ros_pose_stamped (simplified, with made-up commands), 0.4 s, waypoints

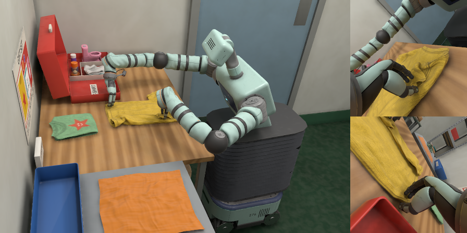R 764 -127 797, 19 0 -98, 1 100 0, 22, tips 13 22 104, 18 56 105, 3 57 105. L 530 46 813, -2 -12 -99, 18 98 -12, 20, tips 13 -23 105, 19 -55 106, 2 -57 105. Base. Camera 917 1317 1671, -27 -79 -55, -96 28 7
right_pose: {position: {x: 0.7636, y: -0.1267, z: 0.7974}, orientation: {x: 0.004, y: 0.995, z: 0.001, w: 0.096}}
right_gripper: {position: 0.0219}
right_thumb: {thumb_x: 0.0126, thumb_y: 0.0222, thumb_z: 0.1044}
right_index: {index_x: 0.0179, index_y: 0.0565, index_z: 0.1055}
right_middle: {middle_x: 0.0035, middle_y: 0.0570, middle_z: 0.1049}
left_pose: {position: {x: 0.5295, y: 0.0456, z: 0.8134}, orientation: {x: -0.091, y: -0.994, z: 0.062, w: 0.004}}
left_gripper: {position: 0.0203}
left_thumb: {thumb_x: 0.0127, thumb_y: -0.0227, thumb_z: 0.1046}
left_index: {index_x: 0.0186, index_y: -0.0545, index_z: 0.1057}
left_middle: {middle_x: 0.0022, middle_y: -0.0566, middle_z: 0.1053}
base: {forward: 0.0000, left: 0.0000, turn_left: 0.000}

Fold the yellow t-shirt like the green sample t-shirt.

right_pose: {position: {x: 0.7637, y: -0.1264, z: 0.7974}, orientation: {x: 0.004, y: 0.995, z: 0.000, w: 0.096}}
right_gripper: {position: 0.0218}
right_thumb: {thumb_x: 0.0126, thumb_y: 0.0221, thumb_z: 0.1044}
right_index: {index_x: 0.0179, index_y: 0.0563, index_z: 0.1054}
right_middle: {middle_x: 0.0035, middle_y: 0.0569, middle_z: 0.1050}
left_pose: {position: {x: 0.5295, y: 0.0456, z: 0.8022}, orientation: {x: -0.090, y: -0.994, z: 0.062, w: 0.005}}
left_gripper: {position: 0.0341}
left_thumb: {thumb_x: 0.0126, thumb_y: -0.0164, thumb_z: 0.1047}
left_index: {index_x: 0.0175, index_y: -0.0629, index_z: 0.1056}
left_middle: {middle_x: 0.0036, middle_y: -0.0627, middle_z: 0.1053}
base: {forward: 0.0000, left: -0.0001, turn_left: 0.000}
